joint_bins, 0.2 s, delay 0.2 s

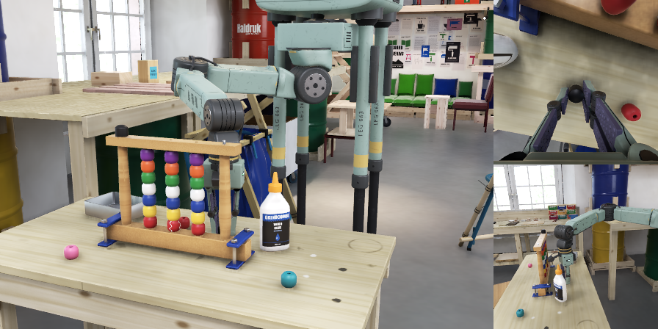R joints 49 96 -99 97 -85 80 30, 754 -9 20, 0 0 -100, 31 -95 0, 24. Torso joints 612. Camera 1731 499 414, -88 -41 -23, -42 91 0

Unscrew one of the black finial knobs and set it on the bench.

128 128 128 128 128 128 128 87 128
